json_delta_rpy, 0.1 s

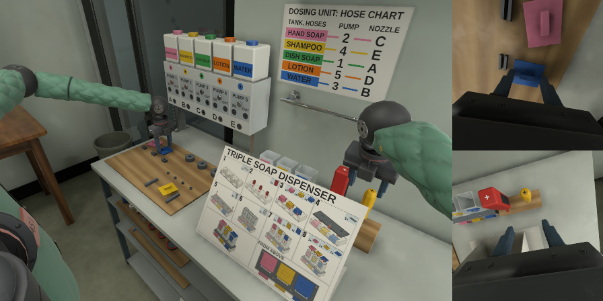R 766 -369 259, 33 1 -94, 1 -100 -1, 57. L 742 495 39, 0 0 -100, 100 -1 0, 53. Base. Camera 163 -458 669, 62 58 -52, 68 -73 0

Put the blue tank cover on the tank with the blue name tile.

{"left": {"position": {"x": 0.5, "y": 0.5, "z": -0.7}}}
